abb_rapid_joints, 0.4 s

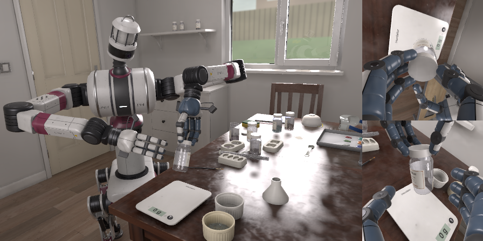R joints 112 26 84 95 -60 -15 29, 667 132 932, 21 92 -32, 91 -6 42, 86, tips 0 -53 145, 23 51 147, 0 51 147, -23 51 147. L joints 141 56 74 110 -82 -65 -165, 659 221 960, 38 -27 -89, 69 -55 46, 41, tips 0 30 144, 23 -17 146, 0 -29 146, -23 -17 146. Torso joints 85. Camera 1542 70 1284, -95 15 -27, 17 99 -4
T_ROB_R: MoveAbsJ [112.3,26.1,83.9,94.7,-59.6,-14.5,29.3], vmax, fine, tool0;
T_ROB_R: g_MoveTo 86.0;
T_ROB_R: Set_thumb [0.0,-53.0,145.2];
T_ROB_R: Set_index [23.0,50.7,146.5];
T_ROB_R: Set_middle [0.0,50.7,146.5];
T_ROB_R: Set_ring [-23.0,50.7,146.5];
T_ROB_L: MoveAbsJ [141.1,56.4,74.1,109.6,-82.4,-65.2,-165.0], vmax, fine, tool0;
T_ROB_L: g_MoveTo 40.9;
T_ROB_L: Set_thumb [0.0,30.0,144.3];
T_ROB_L: Set_index [23.0,-17.4,146.3];
T_ROB_L: Set_middle [0.0,-28.6,146.3];
T_ROB_L: Set_ring [-23.0,-17.0,146.2];
Set_torso [84.6];

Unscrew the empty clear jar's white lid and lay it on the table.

T_ROB_R: MoveAbsJ [111.7,21.7,83.3,90.6,-59.4,-13.6,29.0], vmax, fine, tool0;
T_ROB_R: g_MoveTo 76.2;
T_ROB_R: Set_thumb [0.0,-48.5,145.2];
T_ROB_R: Set_index [23.0,46.2,146.5];
T_ROB_R: Set_middle [0.0,46.2,146.5];
T_ROB_R: Set_ring [-23.0,46.2,146.5];
T_ROB_L: MoveAbsJ [141.1,56.4,74.1,109.5,-82.3,-65.2,-165.0], vmax, fine, tool0;
T_ROB_L: g_MoveTo 26.4;
T_ROB_L: Set_thumb [0.0,-3.5,130.2];
T_ROB_L: Set_index [23.0,-0.3,139.6];
T_ROB_L: Set_middle [0.0,-8.5,140.4];
T_ROB_L: Set_ring [-23.0,1.0,139.2];
